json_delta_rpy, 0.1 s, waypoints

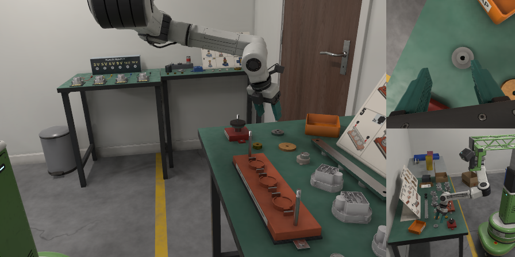R 752 317 79, 34 26 -90, 61 -80 0, 59. Base. Camera 408 -633 411, 7 93 -36, 99 -9 -4

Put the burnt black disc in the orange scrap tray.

{"arm": {"position": {"x": -42.8, "y": 4.9, "z": 18.8}, "rotation": {"roll": 0.0, "pitch": 0.0, "yaw": 3.5}, "grip": 0.78}, "base": {"forward": -0.1, "left": 0.0, "turn_left": 0.0}}
